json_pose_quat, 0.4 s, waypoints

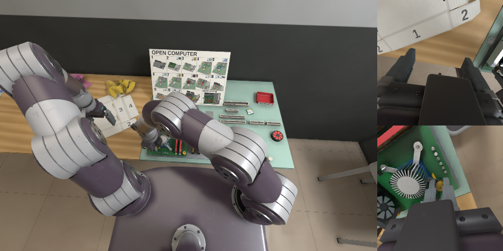R 296 186 44, 0 0 -100, -95 30 0, 14. L 369 426 152, 1 0 -100, 0 -100 0, 94. Base. Camera 8 7 808, 48 2 -88, 5 -100 0
{"right": {"position": [0.296, 0.186, 0.044], "rotation": [0.003, 0.591, -0.807, 0.000], "gripper": 0.014}, "left": {"position": [0.369, 0.426, 0.152], "rotation": [0.001, -1.000, 0.000, -0.003], "gripper": 0.094}, "base": [0.000, 0.000, 0.000]}

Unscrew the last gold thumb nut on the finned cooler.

{"right": {"rotation": [0.003, 0.865, -0.502, 0.001], "gripper": 0.000}, "left": {"rotation": [0.002, -1.000, 0.000, -0.003]}}
